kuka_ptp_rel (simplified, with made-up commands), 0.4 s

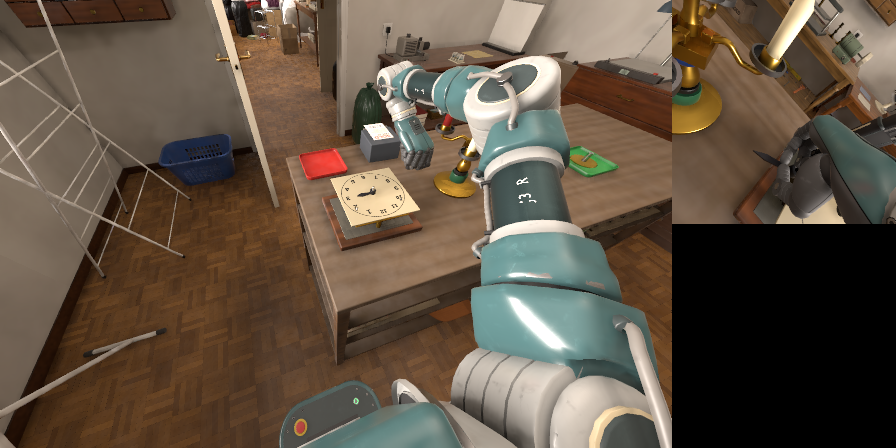R joints 110 36 -137 46 -63 113 -16, 553 -414 962, 0 0 -100, -97 -25 0, 0, tips 17 37 106, 19 51 108, 7 44 70, -10 41 63, -21 40 57. Torso joints 637. Base. Head -20 50. Camera 127 -30 1353, 60 -22 -77, -34 -94 0

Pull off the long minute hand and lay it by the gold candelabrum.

PTP_REL {A1 0.66, A2 5.17, A3 3.50, A4 11.62, A5 -17.73, A6 -8.55, A7 -18.21}
